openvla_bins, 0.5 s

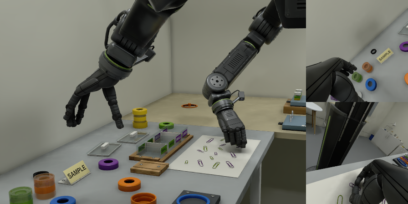R 255 135 1216, 21 96 19, 18 15 -97, 0, tips 14 30 90, 16 46 92, 6 37 58, -8 33 52, -18 33 47. L -112 41 838, 3 98 20, 92 5 -39, 81, tips 13 10 103, 18 -89 104, 3 -90 105, -11 -90 102, -24 -88 86. Camera 385, -3 -98 -20

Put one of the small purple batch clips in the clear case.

80 102 138 132 228 148 0 128 128 128 128 129 129 128 128 127 127 129 127 128 129 128 128 128 128 128 128 128 255 128 128 128 128 128 128 128 128 128 128 128 128 128 128 128
